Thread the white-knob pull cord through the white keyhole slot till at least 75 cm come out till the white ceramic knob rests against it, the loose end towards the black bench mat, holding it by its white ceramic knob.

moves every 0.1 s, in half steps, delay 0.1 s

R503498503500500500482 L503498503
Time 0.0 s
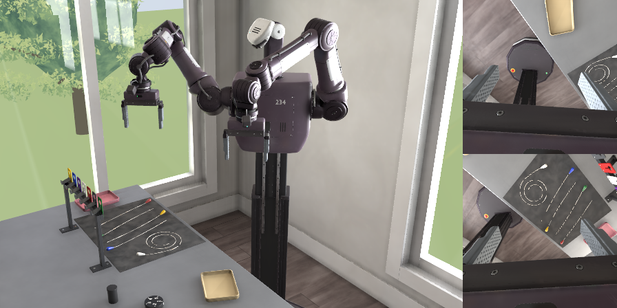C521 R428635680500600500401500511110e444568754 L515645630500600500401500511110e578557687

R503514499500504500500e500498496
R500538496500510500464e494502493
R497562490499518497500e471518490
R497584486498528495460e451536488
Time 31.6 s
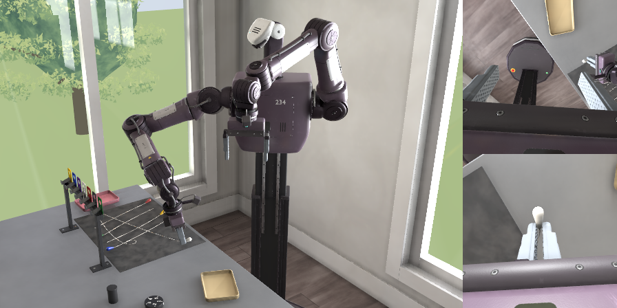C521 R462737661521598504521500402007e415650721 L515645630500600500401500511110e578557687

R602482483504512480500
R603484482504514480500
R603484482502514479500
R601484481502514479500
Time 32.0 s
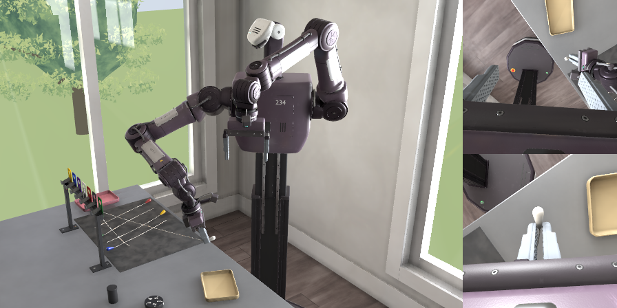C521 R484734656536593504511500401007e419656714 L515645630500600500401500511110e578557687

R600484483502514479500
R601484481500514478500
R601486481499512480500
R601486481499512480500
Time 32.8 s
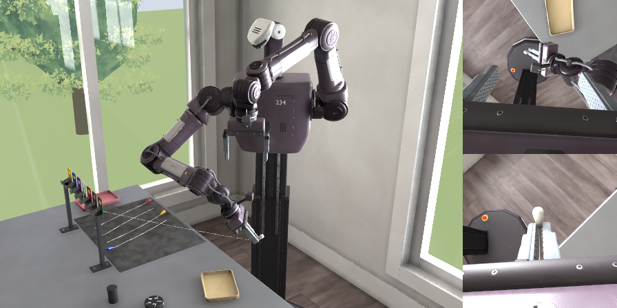C521 R528728646561579494491500400007e433673705 L515645630500600500401500511110e578557687

R599482480498510484500
R599482480496508488500
R596484483497506492500
R596482483498504495500
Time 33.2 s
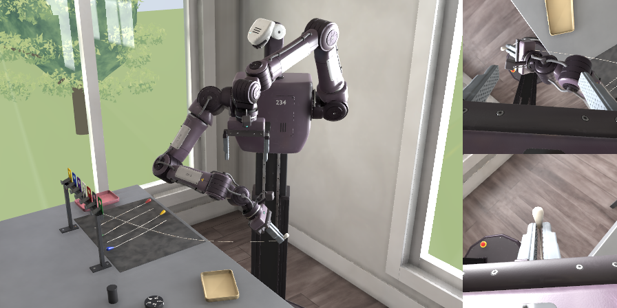C521 R549724642569572489484500401007e445681699 L515645630500600500401500511110e578557687

R596482483
R596482483
R594480482
R589480483
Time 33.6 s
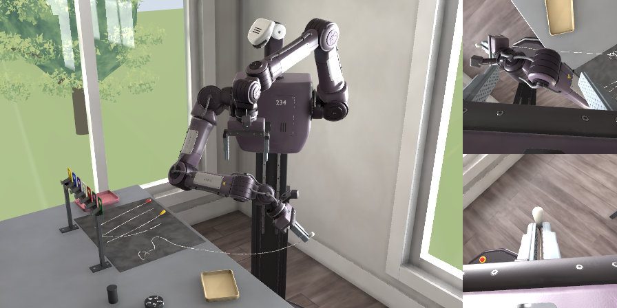C521 R570721637570571488483500401007e460685690 L515645630500600500401500511110e578557687

R580482485
R569484489
R555486492
R541488495
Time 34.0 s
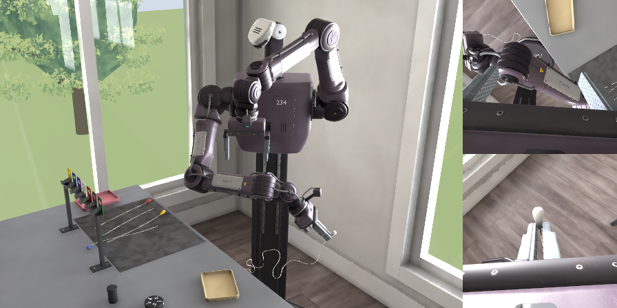C521 R587717634570571488483500401007e475684682 L515645630500600500401500511110e578557687

R520492498
R506496500
hold
hold
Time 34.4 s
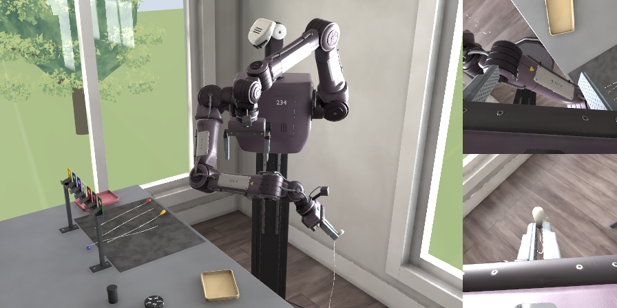C521 R591716633570571488483500401007e480683680 L515645630500600500401500511110e578557687

hold
hold
R498500504
hold
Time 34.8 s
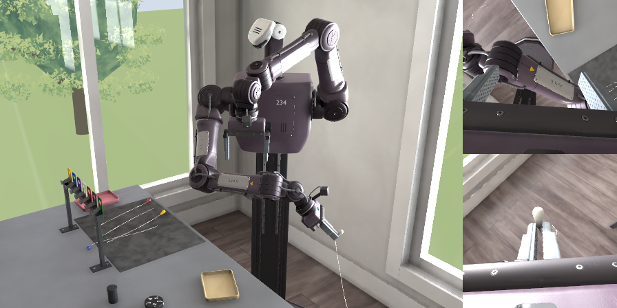C521 R591716633570571488483500401007e480683680 L515645630500600500401500511110e578557687

R499500502
hold
hold
hold
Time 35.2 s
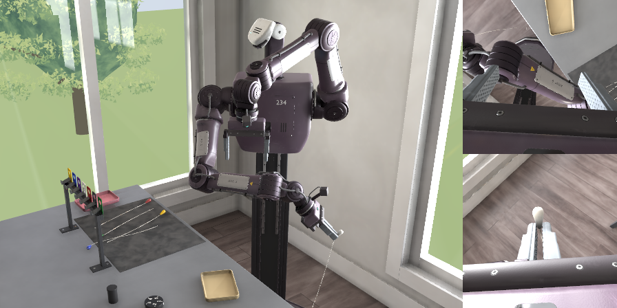C521 R590716633570571488483500401007e479683680 L515645630500600500401500511110e578557687

hold
hold
hold
hold
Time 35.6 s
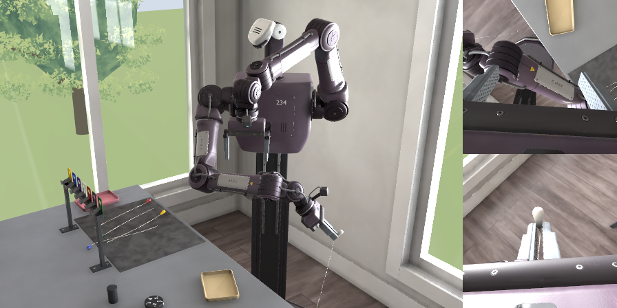C521 R591716633570571488483500401007e479683680 L515645630500600500401500511110e578557687

hold
hold
hold
hold
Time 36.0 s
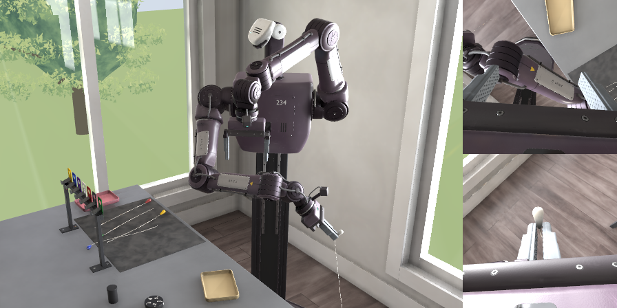C521 R591716633570571488483500401007e479683680 L515645630500600500401500511110e578557687

hold
hold
hold
hold
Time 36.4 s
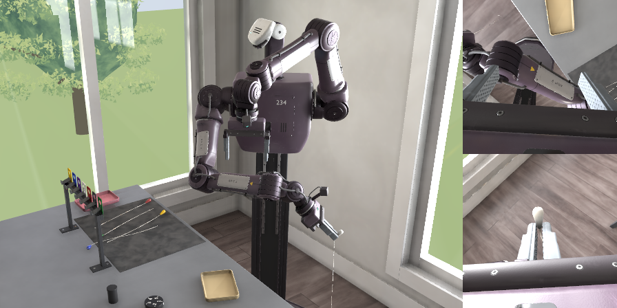C521 R591716633570571488483500401007e479683680 L515645630500600500401500511110e578557687

hold
hold
hold
hold
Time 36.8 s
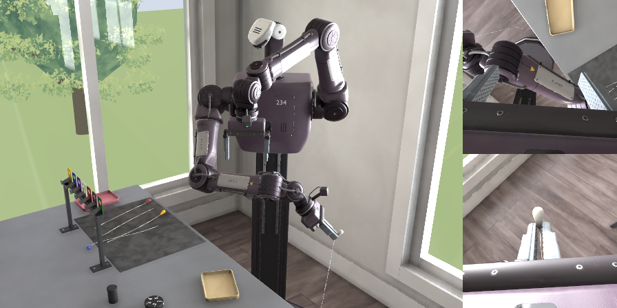C521 R591716633570571488483500401007e479683680 L515645630500600500401500511110e578557687

hold
hold
hold
hold
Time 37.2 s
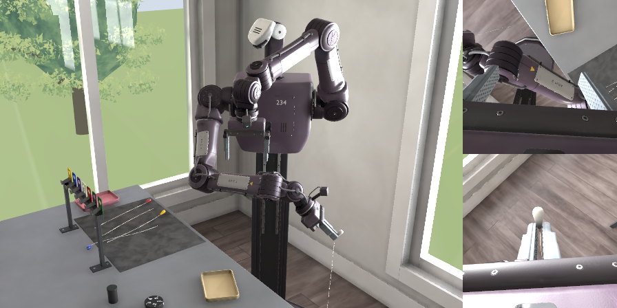C521 R591716633570571488483500401007e479683680 L515645630500600500401500511110e578557687

hold
hold
hold
hold
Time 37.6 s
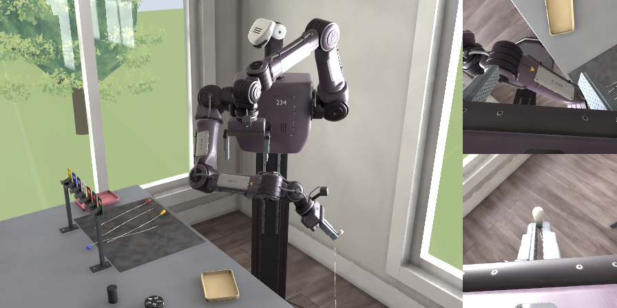C521 R591716633570571488483500401007e479683680 L515645630500600500401500511110e578557687

hold
hold
hold
hold
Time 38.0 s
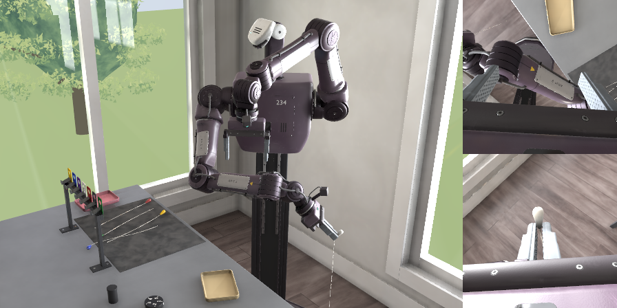C521 R591716633570571488483500401007e479683680 L515645630500600500401500511110e578557687

hold
hold
hold
hold
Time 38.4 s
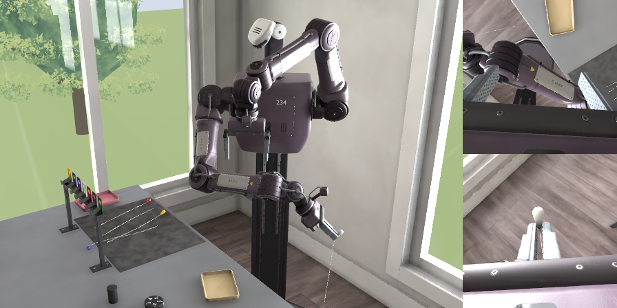C521 R591716633570571488483500401007e479683680 L515645630500600500401500511110e578557687

hold
hold
hold
hold
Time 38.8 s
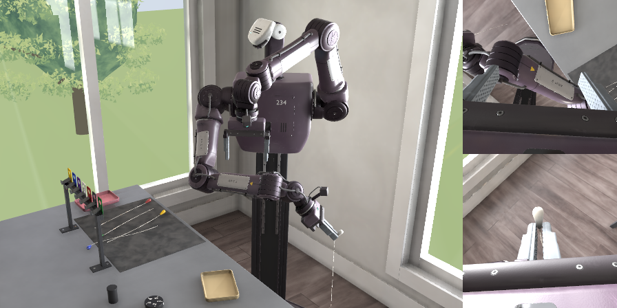C521 R591716633570571488483500401007e479683680 L515645630500600500401500511110e578557687

hold
hold
hold
hold
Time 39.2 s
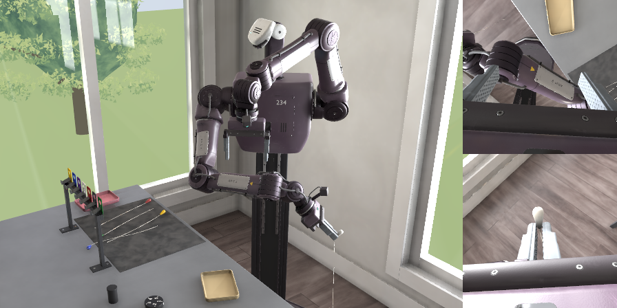C521 R591716633570571488483500401007e479683680 L515645630500600500401500511110e578557687

hold
hold
hold
hold
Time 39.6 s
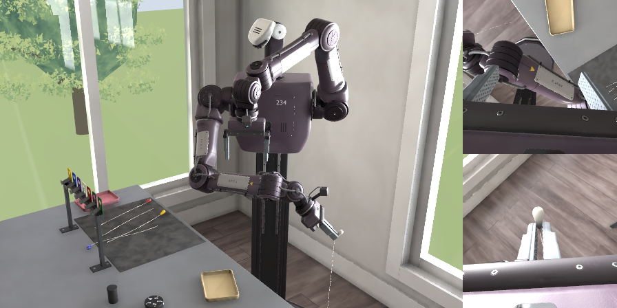C521 R591716633570571488483500401007e479683680 L515645630500600500401500511110e578557687

hold
hold
hold
hold
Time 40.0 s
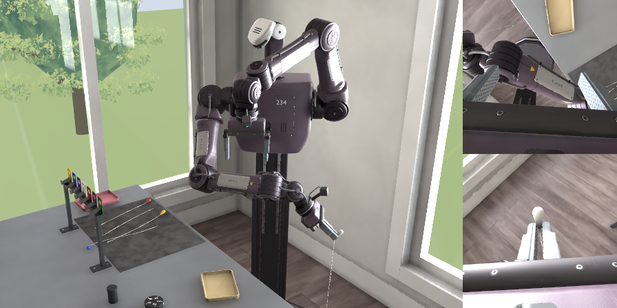C521 R591716633570571488483500401007e479683680 L515645630500600500401500511110e578557687

hold
hold
hold
R482502508
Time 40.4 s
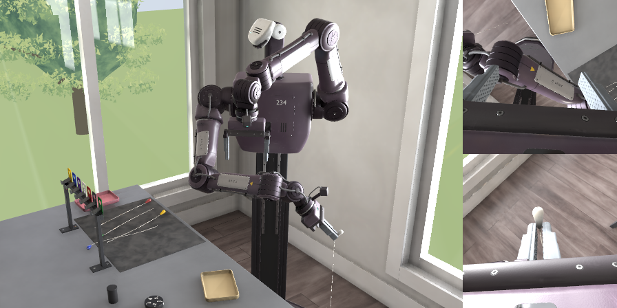C521 R591716633570571488483500401007e479683680 L515645630500600500401500511110e578557687

R460506514
R438510520
R421512524
R409514527502500501500
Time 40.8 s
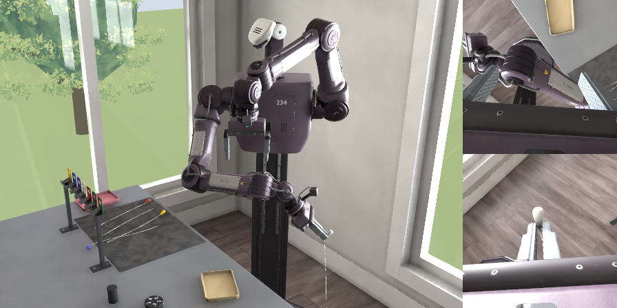C521 R580718636570571487483499402007e472684683 L515645630500600500401500511110e578557687

R404516530501500503500
R403516532501500507500
R404514530501500509500
R403512532503500510500
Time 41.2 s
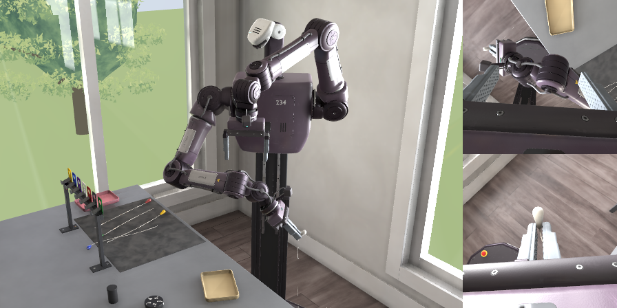C521 R559721642567573488482500402007e455684693 L515645630500600500401500511110e578557687

R402510529502504512500
R400508528504514512500
R400506528504526512500
R400504528503534514500
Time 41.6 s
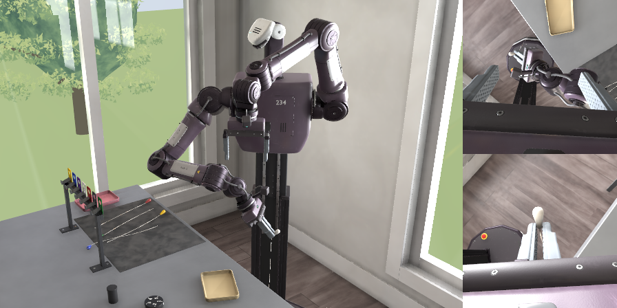C521 R536724648560579484475500403007e440679704 L515645630500600500401500511110e578557687

R400504528505538515500
R398502527507540514500
R398500527508542512500
R397498529508546512500
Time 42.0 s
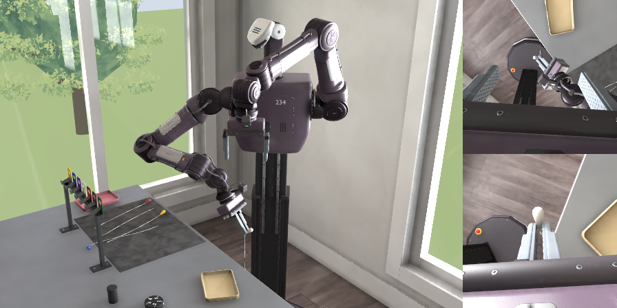C521 R513724654545585473448500415007e425668719 L515645631500600500401500511110e578557687

R398496532510548513500
R398494532511550511500
R398492532511550509500
R398490534511552509500
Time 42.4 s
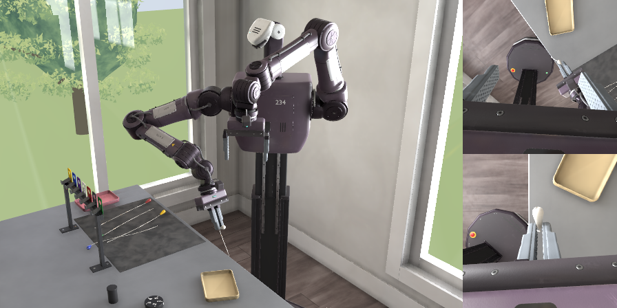C521 R490723661526591466420500440007e415648729 L515645630500600500401500511110e578557687

R398486534512554507500
R399484534513554505500
R401484535514554503500e510374502
R401482537512554503500
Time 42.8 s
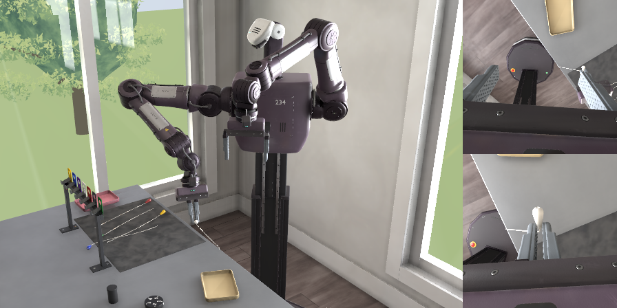C521 R468721669508595469403500476007e411618730 L515645630500600500401500511110e578557687

R401478537512554503500
R402476538511552500500
R402474538509552499500
R402472538507550499500
